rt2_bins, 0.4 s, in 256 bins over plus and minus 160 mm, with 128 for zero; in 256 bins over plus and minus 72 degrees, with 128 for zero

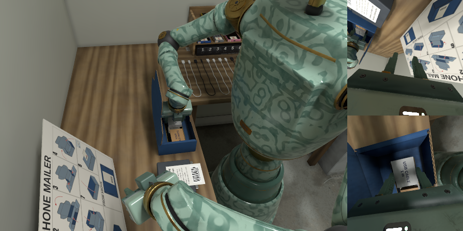R 310 -224 37, -9 -31 -95, -96 27 0, 54. L 565 107 234, 15 -69 -70, 98 22 0, 38. Base. Camera 623 392 766, -31 -62 -71, -91 42 3

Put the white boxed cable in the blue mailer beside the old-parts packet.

0 128 128 125 128 128 128 94 128 128 128 128 128 128 166 128 128 128
